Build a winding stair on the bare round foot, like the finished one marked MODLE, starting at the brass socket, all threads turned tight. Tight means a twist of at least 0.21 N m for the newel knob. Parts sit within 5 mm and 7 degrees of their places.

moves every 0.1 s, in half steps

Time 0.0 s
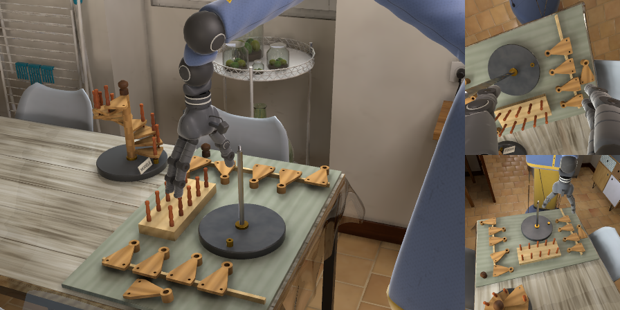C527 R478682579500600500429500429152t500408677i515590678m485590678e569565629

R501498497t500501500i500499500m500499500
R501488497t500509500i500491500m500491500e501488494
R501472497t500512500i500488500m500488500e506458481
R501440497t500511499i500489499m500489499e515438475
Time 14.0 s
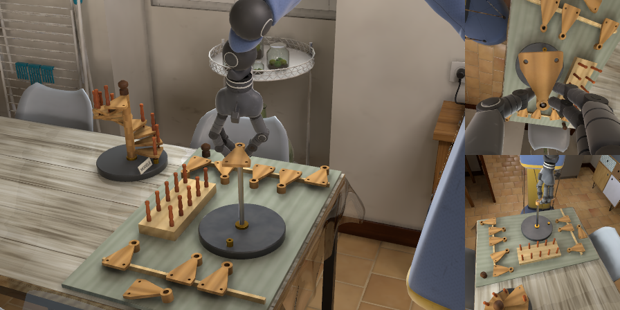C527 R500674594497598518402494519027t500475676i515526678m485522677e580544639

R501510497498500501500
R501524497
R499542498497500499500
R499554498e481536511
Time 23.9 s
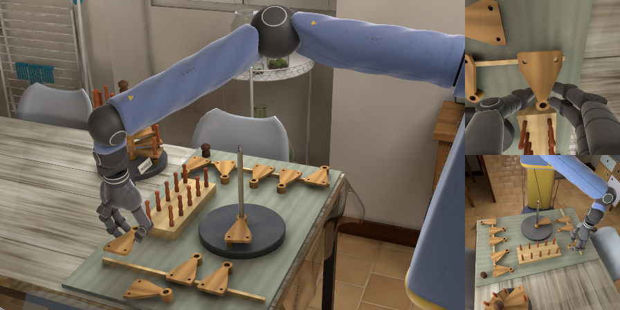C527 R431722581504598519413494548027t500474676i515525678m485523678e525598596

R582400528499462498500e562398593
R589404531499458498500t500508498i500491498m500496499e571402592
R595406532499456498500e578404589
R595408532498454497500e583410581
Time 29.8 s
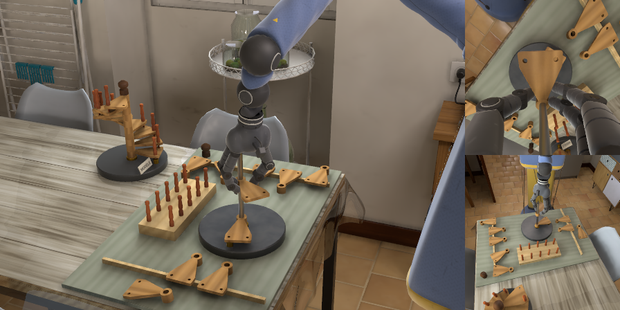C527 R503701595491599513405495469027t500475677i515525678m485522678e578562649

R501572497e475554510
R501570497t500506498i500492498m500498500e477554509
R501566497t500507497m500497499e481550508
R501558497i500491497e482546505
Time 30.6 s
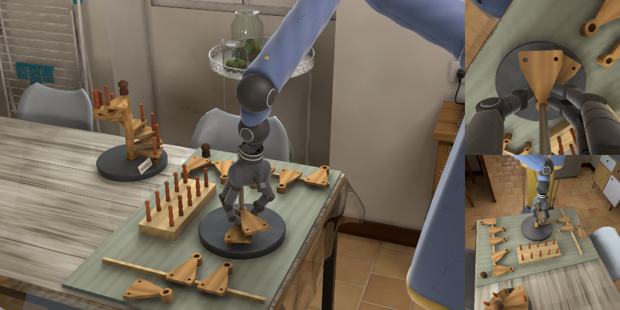C527 R503722595490599514405495469026t500475676i515525678m485522677e571577650

R501498497t500506498
Ri500492498m500498500
Rt500507497i500491497m500497499
Rt500507498
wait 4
Rt500511497i500489497m500495499
R501496497497498499500t500513496i500487496m500493498
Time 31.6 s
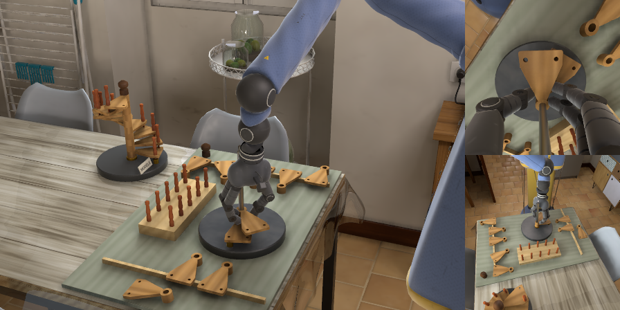C527 R503722595490599513405495469025t500475676i515525678m485522678e571577650

R500494500494498499500
R500496500496498498500i500486496
R499500498t500509497i500489497m500496499
R499504496
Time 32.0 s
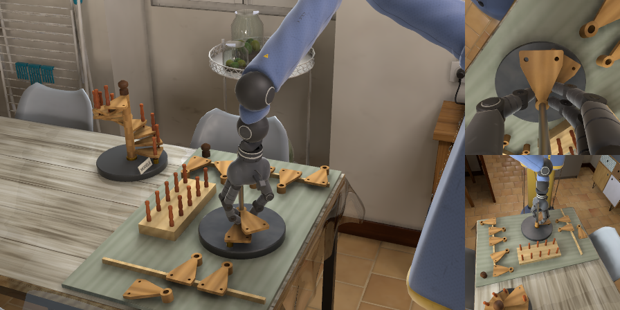C527 R503722595491599511405495468025t500476676i515525678m485521678e572577652

hold
R501500497
hold
hold
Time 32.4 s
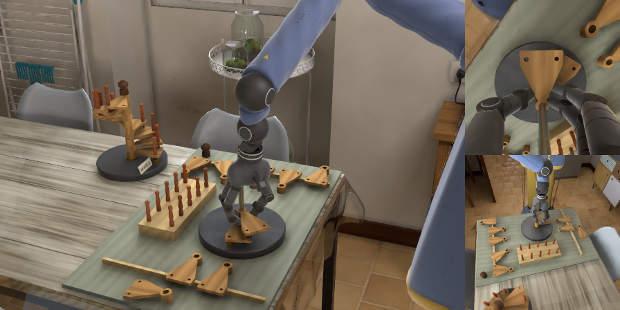C527 R503723595491599511405495468025t500476676i515525678m485521678e572578652

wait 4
Rt500504499i500494499m500498500
Rt500499500i500499500m500499500
Rt500498500i500501500m500502500
Rt500498500i500503500m500503500
Rt500497500i500504500m500504500
Rt500496500i500504500m500504500
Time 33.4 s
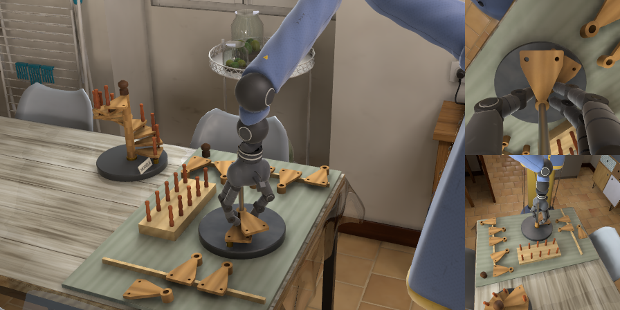C527 R503723595491599511405495468032t500472677i515529679m485525678e572578652

Rt500497500i500502500m500505500
Ri500501499
Ri500500499
hold
R501490497
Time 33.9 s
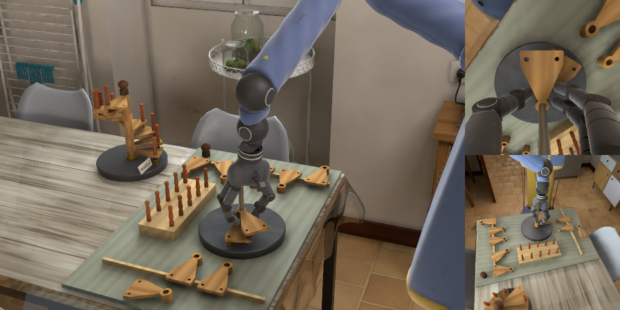C527 R503723595491599511405495468037t500470677i515530678m485529678e572578652

R501476497
R501462497
R500454493e511470495
R488454479t500499500
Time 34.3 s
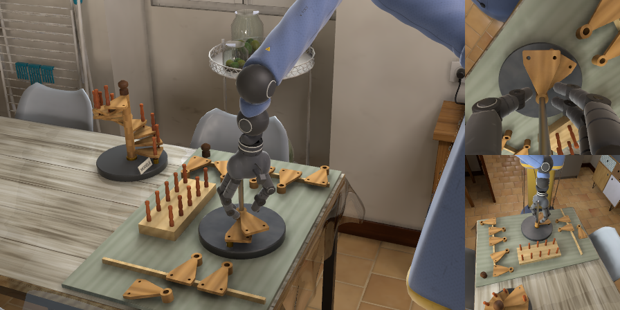C527 R503716595491599511405495468037t500470677i515530678m485529678e574573651

R471458457
R450468449
R429476454e447496451
R416482477e453498457
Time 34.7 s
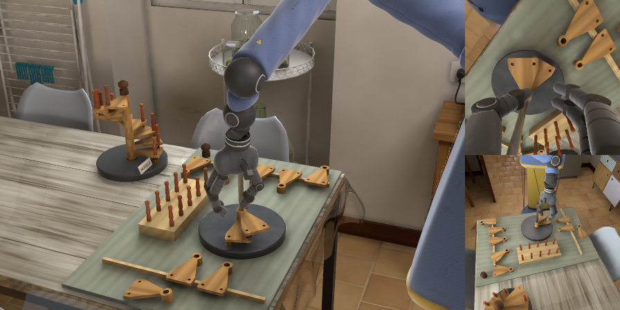C527 R493709587491599511405495468038t500469677i515530678m485529678e566570643

R414486508e468506471
R418490547500496500500e487510492
R420492582497492499500e499514506
R432492605495490496500e511516519
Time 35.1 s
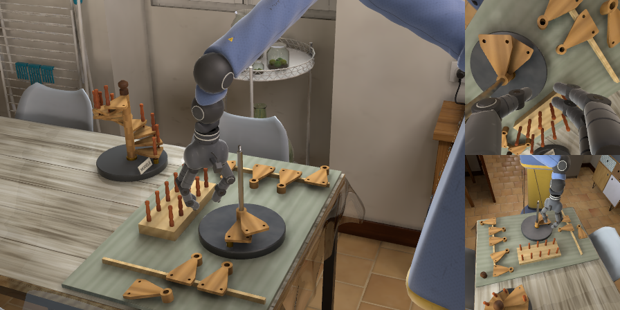C527 R478708593492599511406496466038t500469677i515530678m485529678e562570640

R446496622495488496500e514520524
R465498629495486496500e523516530
R480498630494484495500e522516529
R496500632494484495500e522516529
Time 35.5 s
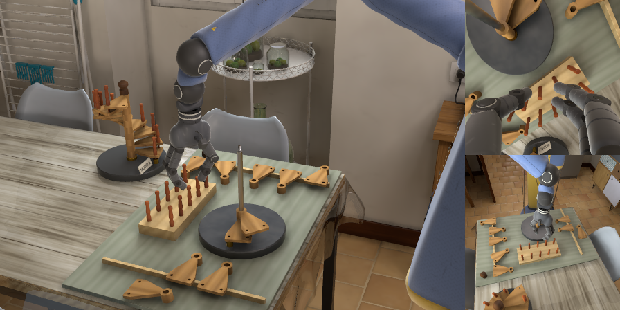C527 R467708622496600504410498456038t500469677i515530678m485529678e566573645

R509502632495486496500e527534540
R519506616497488495500e528542541
R526510598498492497500e523536533
R523510569501494497500e519526524
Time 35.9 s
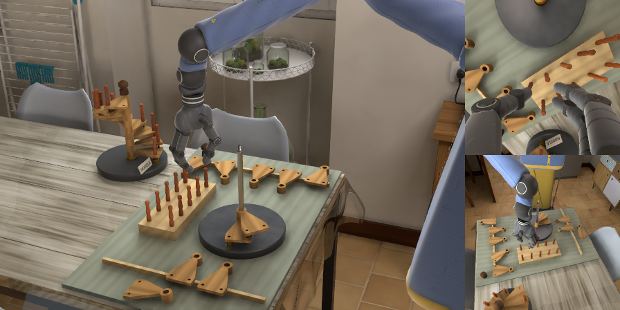C527 R471710647499600500414499448038t500469677i515530678m485529678e573579653

R521510544e516534523
R513510523e511536519
R507510510
hold
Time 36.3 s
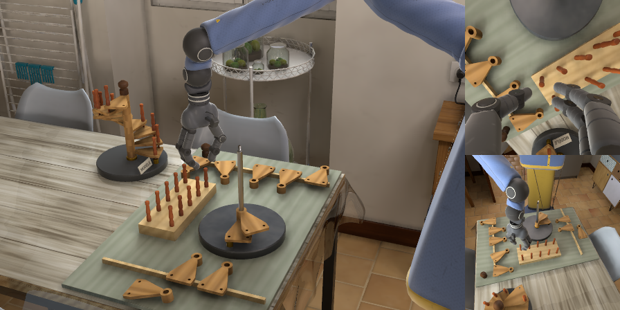C527 R474712654500600500415500447038t500469677i515530678m485529678e576584657

R501500497500500500500
hold
hold
R502496499
hold
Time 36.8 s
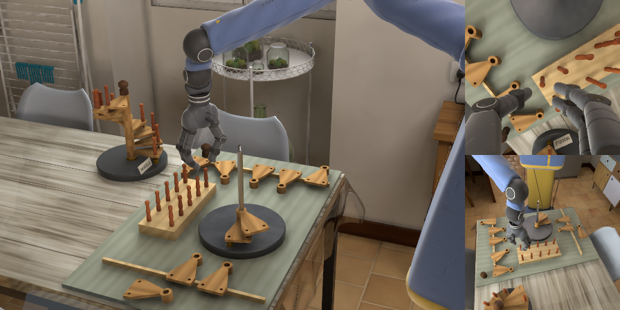C527 R474713654500600500415500447038t500469677i515530678m485529678e576584657

hold
hold
R502510496t500505500i500492500m500495500
R507524495i500490500
R507532495t500505500i500495500m500495500
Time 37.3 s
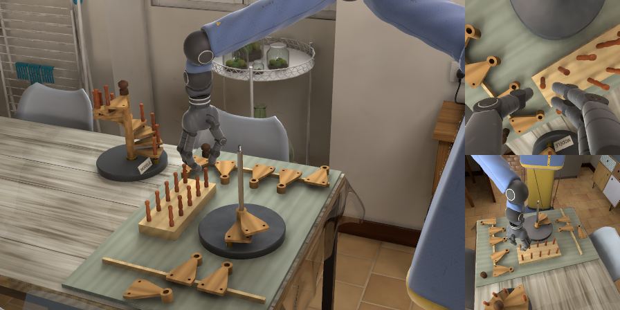C527 R474714654500600500415500447033t500471677i515526678m485527678e576586657

R503530498t500505500i500496500m500495500
R501516497t500505500m500495500
R501504497t500502500m500499500
Rt500506498i500494499m500495499
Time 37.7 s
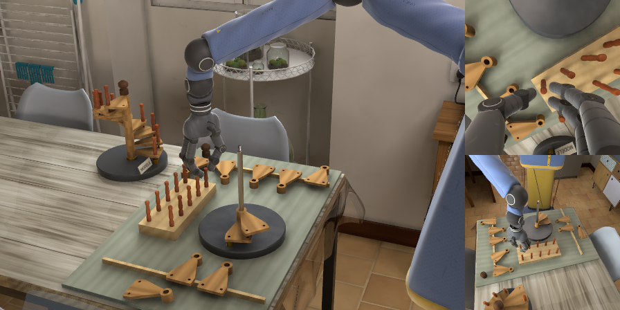C527 R475720654500600500415500447021t500477677i515521678m485521678e576588658

Rt500503499i500498499m500498499
Rt500502500i500498500m500497500
Rt500502501i500497501m500497501
Rt500503501m500497501
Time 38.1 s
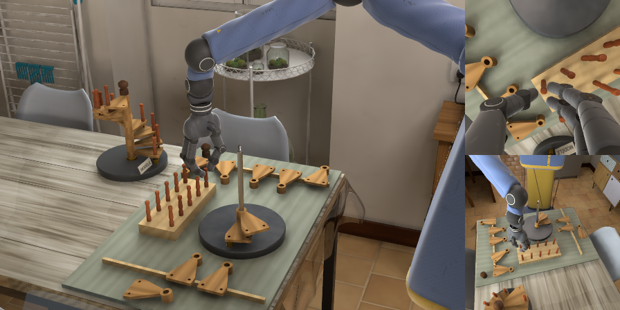C527 R475720654500600500415500447015t500480676i515518678m485518678e576588658

Rt500504500i500496500m500496500
Rt500504500i500495500m500495500
Rt500504500i500495500m500495500
Rt500504500i500495500m500495500
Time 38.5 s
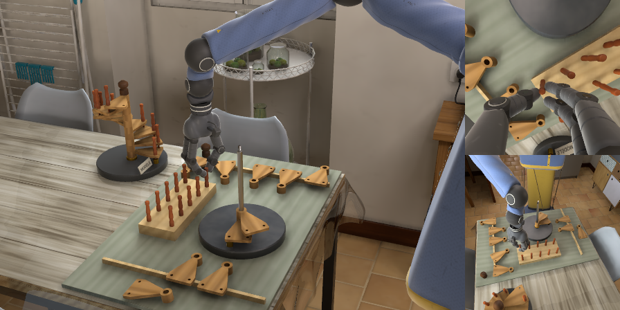C527 R475719654500600500415500447006t500485676i515513679m485513678e576588658

Rt500499500i500500499m500495500
Rt500501500i500497499m500499500
Rt500504498i500495498m500498499
R501494497t500505498
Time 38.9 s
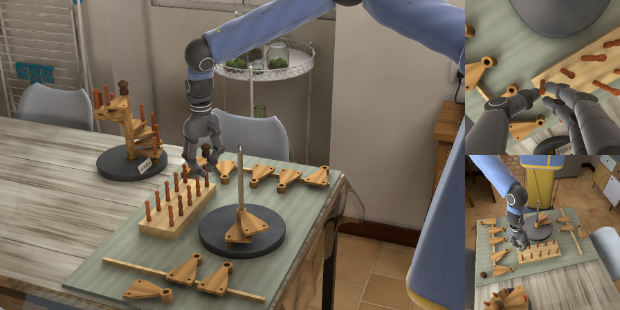C527 R475719654500600500415500447003t500485677i515513678m485509678e576588658

R501482497t500505498
R501468497
R501450494e501476494
R500438490e500464490
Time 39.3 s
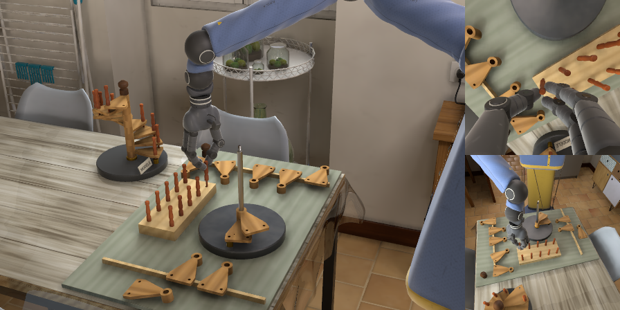C527 R475714654500600500415500447002t500486676i515513679m485509677e577585658

R501432470500494500500
R501434446500488500500
R504446410502478499500
R506458382502468499500
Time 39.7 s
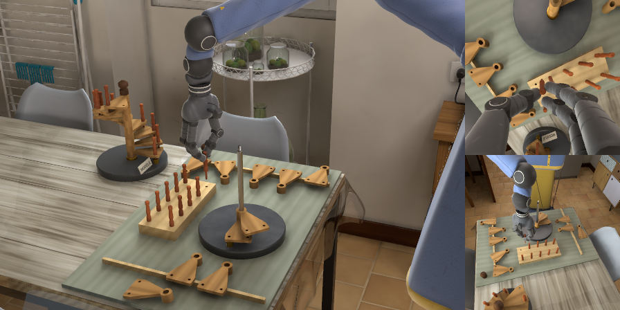C527 R475700640499600501422500438002t500486676i515513679m485509677e578576655

R511474361499460498500e477470470
R516482361499458498500e476472468
R521494357499458498500e470480467
R526500361499458498500e468488468
